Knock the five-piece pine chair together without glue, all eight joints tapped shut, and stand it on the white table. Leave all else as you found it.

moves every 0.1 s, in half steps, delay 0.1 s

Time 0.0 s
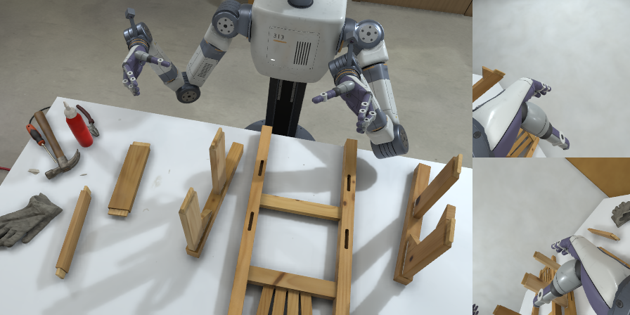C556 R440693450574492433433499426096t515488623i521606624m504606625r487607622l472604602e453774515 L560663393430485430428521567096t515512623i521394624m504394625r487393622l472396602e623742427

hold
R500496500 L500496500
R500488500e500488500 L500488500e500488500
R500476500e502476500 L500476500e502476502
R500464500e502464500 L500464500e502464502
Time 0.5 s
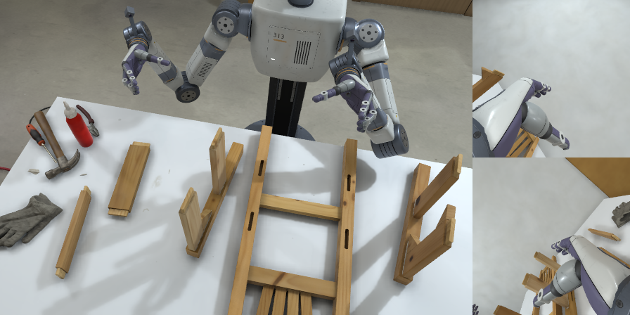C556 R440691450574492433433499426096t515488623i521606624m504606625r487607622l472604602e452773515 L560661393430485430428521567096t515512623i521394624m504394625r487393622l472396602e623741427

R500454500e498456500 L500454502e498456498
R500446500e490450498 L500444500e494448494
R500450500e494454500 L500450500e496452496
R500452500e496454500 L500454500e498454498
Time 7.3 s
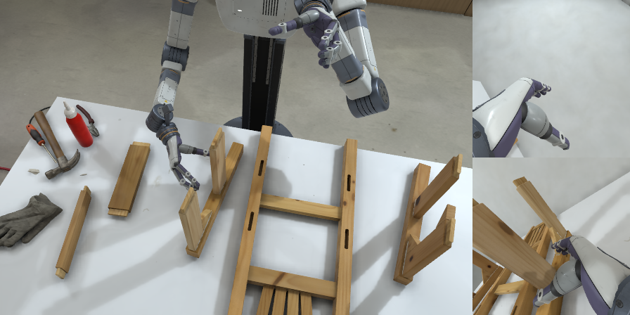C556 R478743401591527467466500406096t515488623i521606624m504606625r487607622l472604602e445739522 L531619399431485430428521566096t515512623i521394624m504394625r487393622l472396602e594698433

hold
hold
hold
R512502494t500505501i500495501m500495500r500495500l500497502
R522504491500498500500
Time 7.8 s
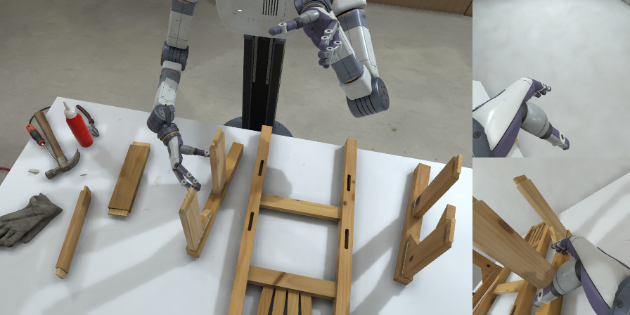C556 R478743401590528467466500406096t515488623i521606624m504606625r487607622l472604602e445739522 L531619399430485430428521566096t515512623i521394624m504394625r487393622l472396602e594698433

R530508487i500493501m500495500r500495500l500497502e500498488
R530508487t500506500i500494500m500495500r500495500l500496502e490496488
R528508489t500506500i500495500m500495500r500495500e496498490
R524508491t500506500i500496500m500495500r500495500l500497502
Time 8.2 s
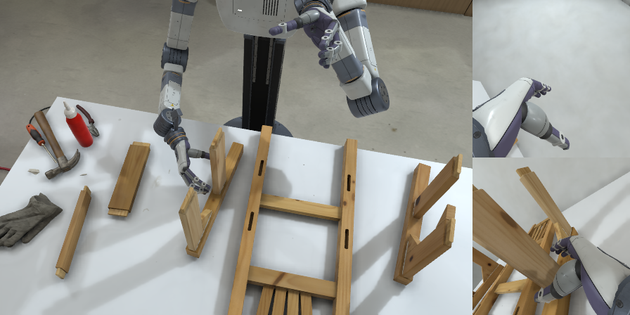C556 R484745398591528468467500406087t515496624i521596626m504599625r488599622l472599605e445739519 L531619399431485430428521566096t515512623i521394624m504394625r487393622l472396602e594698433

R524506493t500506500i500495500m500495500r500495500
R518504493t500506500i500495500m500495500r500495500l500498501e498498492
R512504496t500506500i500496500m500495500r500495500l501495502e492498496
Rt500506500i500495500m500495500r500495500l500495502
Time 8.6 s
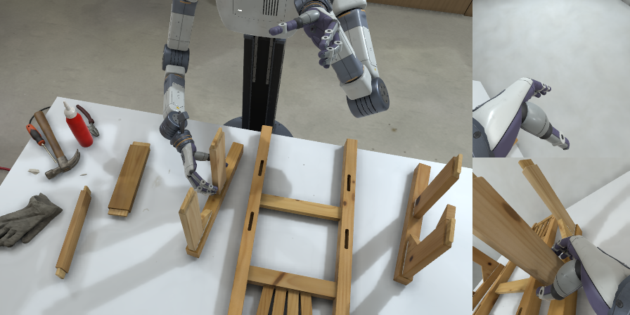C556 R489746397591528468467500406074t515503624i521591625m504593625r488593622l472596607e446739517 L531619399431485430428521566096t515512623i521394624m504394625r487393622l472396602e594698433

Rt500506500i500495500m500495500r500495500
Rt500505500i500495500m500495500r500495500l500495501
Rt500505500i500501500m500495500r500495500l500493501
Rt499500500i500501500m500499500r500495500l500494501
Rt501520499i500490500m500495500r500498500
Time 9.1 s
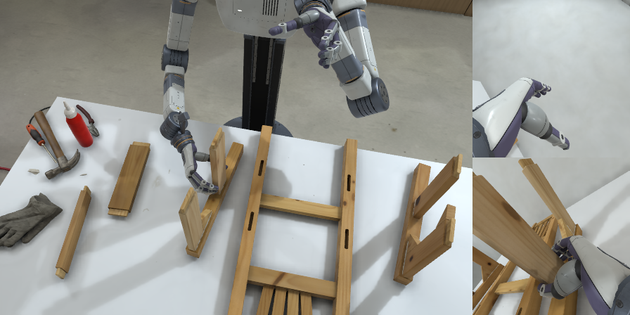C556 R489746397591528468467500406064t515509624i521587625m504587625r488587622l472588609e445739517 L531619399431485430428521566096t515512623i521394624m504394625r487393622l472396602e594698433

Rt503540491i500478498m500490498r500495500l500499500
Rt505554481i499470495m500485497r500493500
Rt505552481m500484497
Rt505552481i499469495m500482497r500492499l500498500
hold
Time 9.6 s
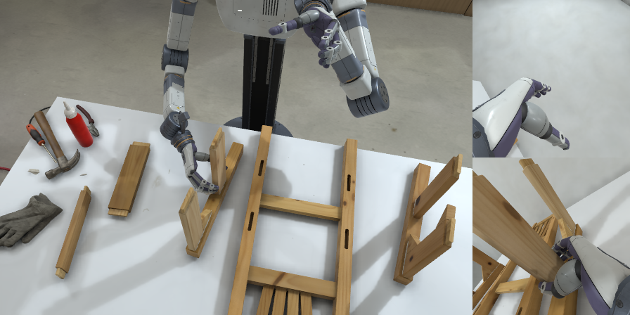C556 R489746397591528468467500406059t515512625i521586625m504587625r487587622l472584609e445739517 L531619399430485430428521566096t515512623i521394624m504394625r487393622l472396602e594698433

Ri500468494
Rt505552480r501491500
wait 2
R500474500502500502500
R498448500502498506500
R492434504503498518500
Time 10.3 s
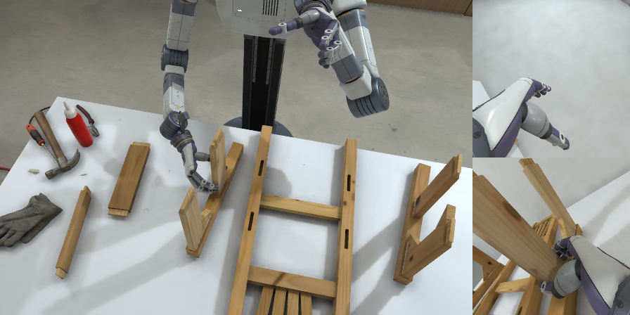C556 R489745397591529469468500405059t515512625i521586625m504587625r487587622l472582609e445738517 L531619399431485430428521566096t515512623i521394624m504394625r487393622l472396602e594698433

R484438509507496530500e481490483
R475448513509496536500
R469460515509496538500t498552480r501493499
R469478517509496538500
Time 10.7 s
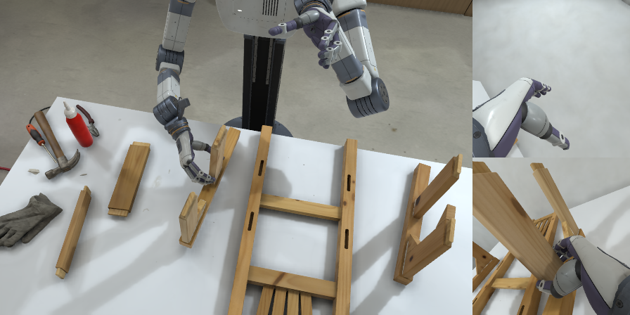C556 R486734399585546474470501405059t520513625i520587625m503586625r487584622l472582609e441736513 L531619399430485430428521566096t515512623i521394624m504394625r487393622l472396602e594698433

R471484519509494538500
R475492521509494538500t497552480m502483497
R475496523507494538500e471484485
R477502523507496538500e476486489
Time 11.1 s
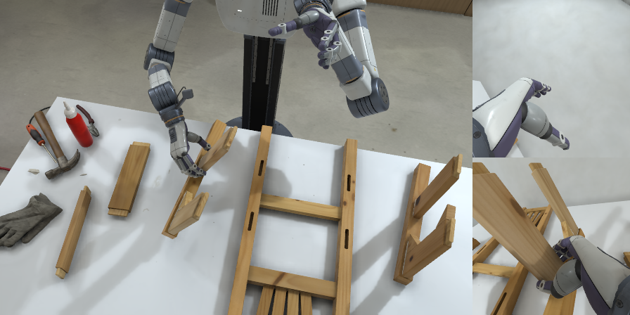C556 R479732403569570481473501404059t519513625i520587625m503586625r488585622l472582609e432732509 L531619398430485430428521566096t515512623i521394624m504394625r487393622l472396602e594698433

R479504525507496540500e476484489
R479508525507496540500t499552480r500492499e476484491
R481512527507496538500e480486493
R481514529507496538500e482488497
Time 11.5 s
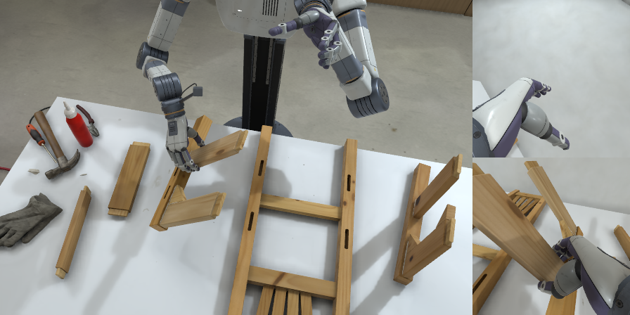C556 R474735408547587489476501403059t516512625i520587625m503586626r488586622l472582609e427729507 L531619398431485430428521566096t515512623i521394624m504394625r487393622l472396602e594698433

R483518531507496540500
R483520531507496540500
R481524533507496538500e474486499
R483526535507496538500e452466490
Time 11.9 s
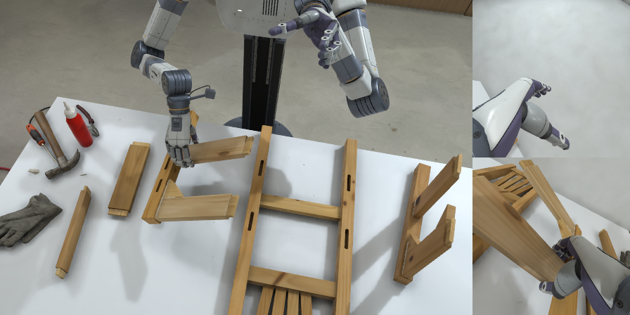C556 R469740415521598496478501402059t513512624i521586625m504587626r488587622l472582609e424727506 L531619399430485430428521566096t515512623i521394624m504394625r487393622l472396602e594698433

R485528535505498538500e425430471
R485530535505498540500e416402451
R483534535507498538500e430398439
R485534531507498536500t505552481i500469495m501482496r500491500e458412436
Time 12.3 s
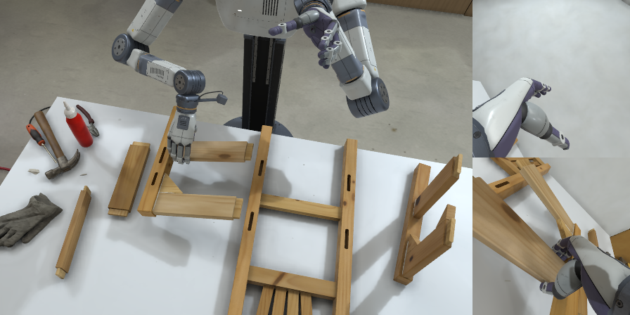C556 R464747422493600502480500402059t512512624i521586625m504587626r488588621l472582609e411714500 L531619399431485430428521566096t515512623i521394624m504394625r487393622l472396602e594698433

R487530526507498532500e482430439
R493528516503498522500e496454454
R498528508502500512500t507552481r499491500e501472468
R500518502e503488484
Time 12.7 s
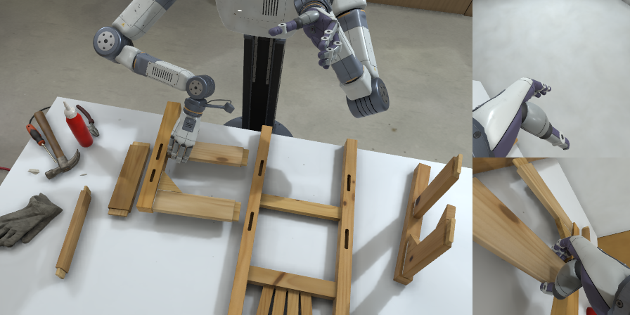C556 R461755428472596507481502402059t511512624i522586626m505587626r489588622l472582609e405699488 L531619399431485430428521566096t515512623i521394624m504394625r487393622l472396602e594698433

R502502500e502496494
Rt508552481i498470494
hold
R502496500496500502500
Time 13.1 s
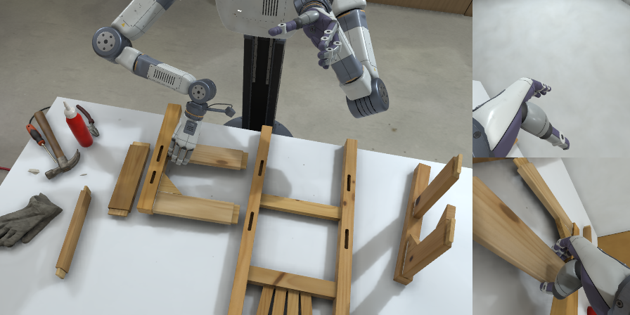C556 R460757428470595508481503402059t512512624i522586626m505587626r488588622l472582609e406697486 L531619399431485430428521566096t515512623i521394624m504394625r487393622l472396602e594698433

hold
Rt507552480i499469494
R504500500496500500500e500494494
R510506500494500502500e507488482
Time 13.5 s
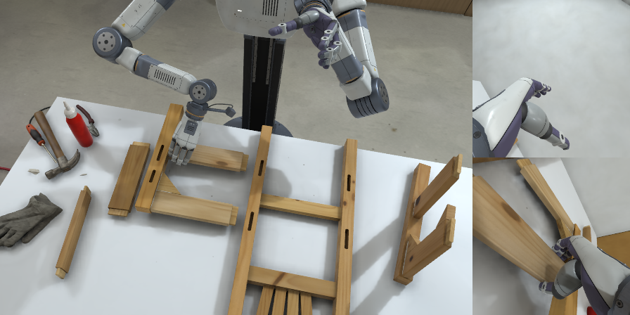C556 R460758428470595508481502402059t514512624i521586626m505587626r488588622l472582609e406698486 L531619399430485430428521566096t515512623i521394624m504394625r487393622l472396602e594698433

R516512499492502504500e513486472
R518514497e517486469
R516516497494502502500e517488471
R512518498e515490477
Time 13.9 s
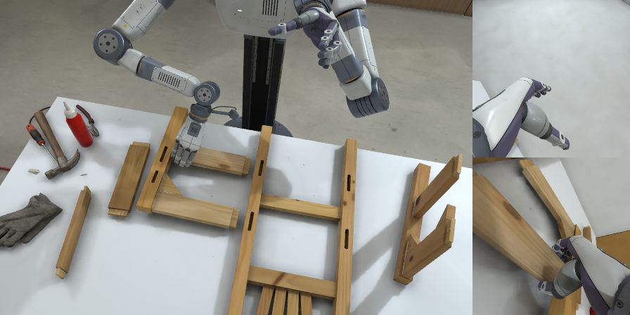C556 R463761428469595506480499402059t515512624i521586626m505587626r488587622l472582609e408695481 L531619399431485430428521566096t515512623i521394624m504394625r487393622l472396602e594698433

R508516498e513494482
R504516500e508496488
R500510500e506498492
R500502502496500502500
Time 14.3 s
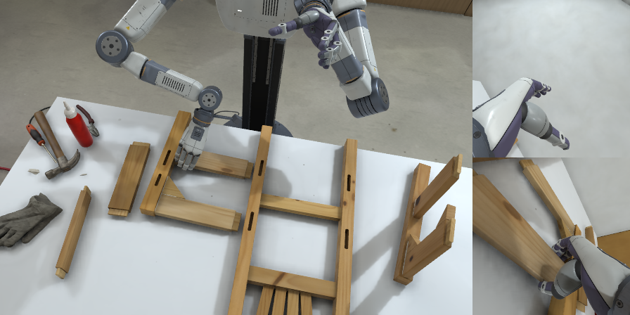C556 R465765427468595505479498402059t515512624i521586626m505587626r488587622l472582609e410693477 L531619399431485430428521566096t515512623i521394624m504394625r487393622l472396602e594698433

R500500502
hold
hold
R500502500500500500500t503528495i499484499m500491499r500496500
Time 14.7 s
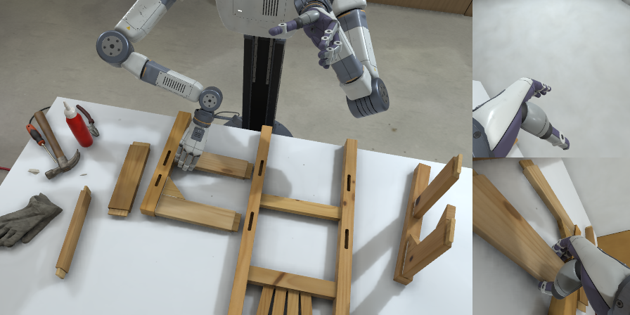C556 R465766427468595505479498402059t515512624i521586626m505587626r488587622l472582609e411693476 L531619399431485430428521566096t515512623i521394624m504394625r487393622l472396602e594698433

Rt499500500i500499500m500499500r500499500
R500500500t500498500i500502500m500502500r500502500l500502500
Rt500497500i500504500m500504500r500505500l500505500
Rt500488499i500511500m500511500r500511500l501506500
